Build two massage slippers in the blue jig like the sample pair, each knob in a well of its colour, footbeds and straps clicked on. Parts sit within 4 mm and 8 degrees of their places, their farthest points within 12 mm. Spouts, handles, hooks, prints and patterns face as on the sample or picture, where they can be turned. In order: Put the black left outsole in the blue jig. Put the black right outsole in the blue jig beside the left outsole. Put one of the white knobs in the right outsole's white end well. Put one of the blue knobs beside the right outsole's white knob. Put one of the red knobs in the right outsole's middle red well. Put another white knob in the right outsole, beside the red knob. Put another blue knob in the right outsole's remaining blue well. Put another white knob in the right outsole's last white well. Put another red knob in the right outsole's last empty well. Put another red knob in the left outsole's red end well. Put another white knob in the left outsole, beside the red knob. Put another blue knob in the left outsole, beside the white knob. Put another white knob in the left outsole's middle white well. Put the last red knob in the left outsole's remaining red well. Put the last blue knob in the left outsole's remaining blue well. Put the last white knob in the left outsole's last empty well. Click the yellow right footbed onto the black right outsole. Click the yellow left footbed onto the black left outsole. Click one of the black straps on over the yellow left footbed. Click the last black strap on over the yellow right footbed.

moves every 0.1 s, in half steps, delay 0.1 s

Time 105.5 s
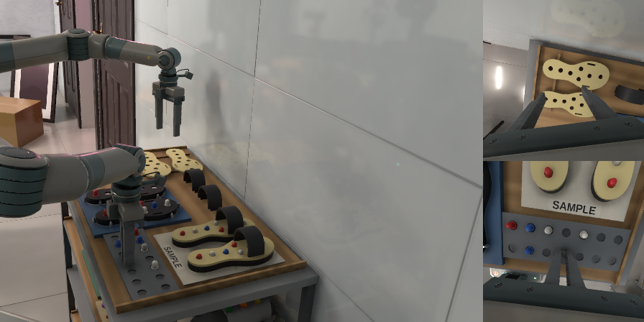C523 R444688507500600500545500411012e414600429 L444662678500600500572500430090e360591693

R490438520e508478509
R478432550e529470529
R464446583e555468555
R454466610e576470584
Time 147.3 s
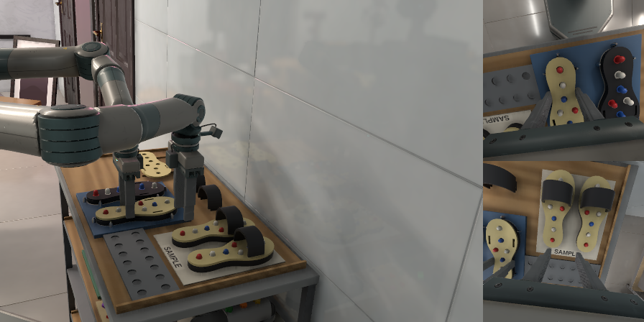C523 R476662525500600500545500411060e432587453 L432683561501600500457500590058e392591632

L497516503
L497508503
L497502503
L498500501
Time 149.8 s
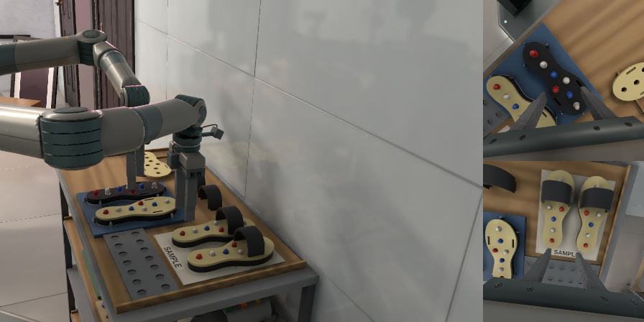C523 R476662525500600500545500411060e432588452 L431677600500600500511500599085e380587665

L494500617500546500500
L494498617500546500500
L496498617500546500500e451502563
L495498619502546501500e453502557
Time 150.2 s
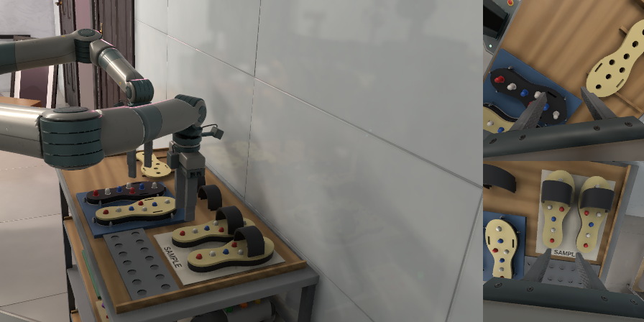C523 R476662525500600500545500411060e432588452 L430677623500600499541501591085e369588682

L496498617502546501500
L494498617500546500500
L494498617500546500500
L493500619501546498500
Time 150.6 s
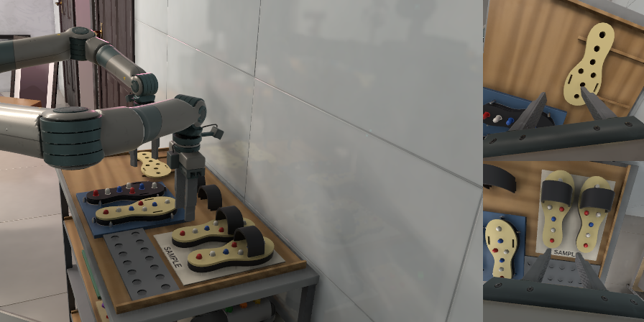C523 R476662525500600500545500411060e432588452 L430677644500600500565500576085e360590692

L494508617501546498500
L494516610500544500500
L494528586502536501500
L496536559502524501500
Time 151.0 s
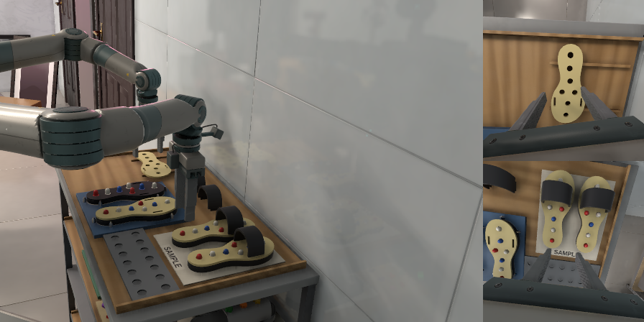C523 R476662525500600500545500411060e432588452 L429679664500600499583501556085e353593699

L498530530502514499500
hold
hold
hold
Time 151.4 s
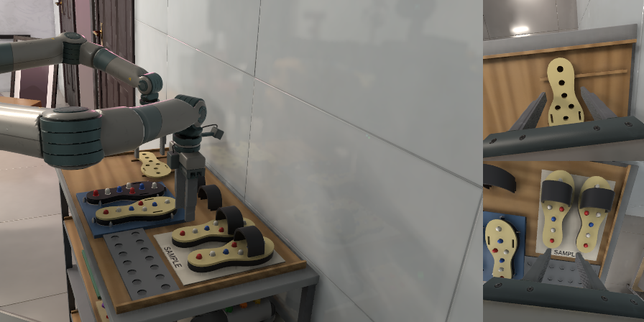C523 R476662525500600500545500411060e432588452 L429683670500600500587500548085e352595700

L498510499
L498522499
L498530499
L498524499
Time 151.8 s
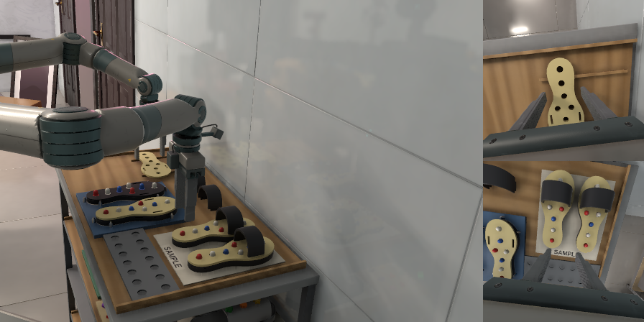C523 R476662525500600500545500411060e432588452 L429685669500600500588500548085e352596700

L498514499
hold
hold
hold
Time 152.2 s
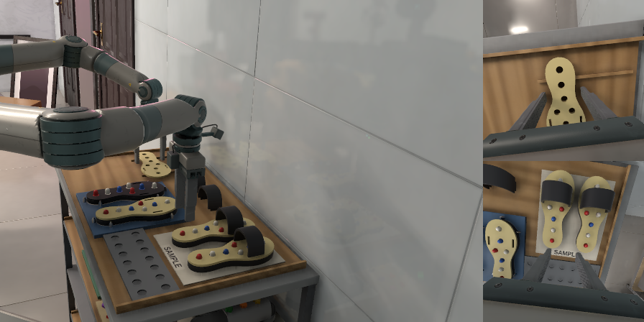C523 R476662525500600500545500411060e432588452 L429688669500600500587500548085e352598700

L498498501500500500460
L498498501500500500460
L498498501500500500460
L498498499500500500490
L498498499500500500490
L498498499498500499490
L498486501
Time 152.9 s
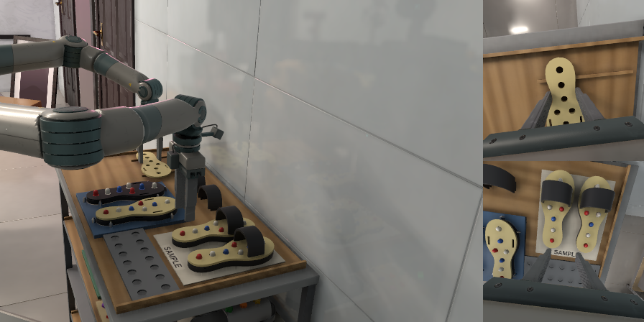C523 R476662525500600500545500411060e432588452 L429688669500600501587500548058e353598700

L498466501e501476498
L496438499500498500500e501464498
L495414495500492500500e499452498
L493414479500482500500
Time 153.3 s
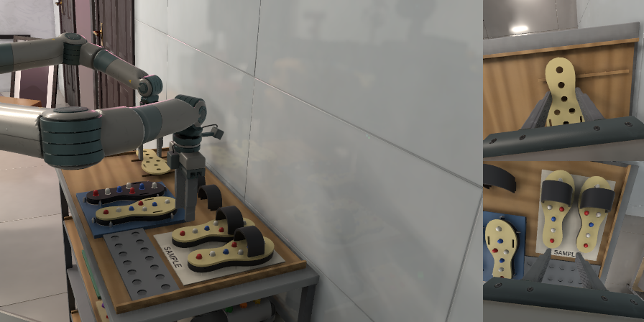C523 R476662525500600500545500411060e432588452 L429682669500600500587500549058e352593700

L491430460500470500500
L486454438499462502500
L485474427499456502500
L485486421500454500500
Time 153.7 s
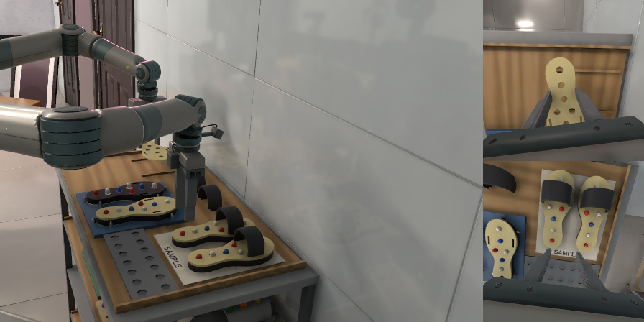C523 R476662525500600500545500411060e432588452 L428670662500600500577500564058e353586698

L483494420500454500500
L483496420500454500500
L483498420498454499500
L485498421498454499500
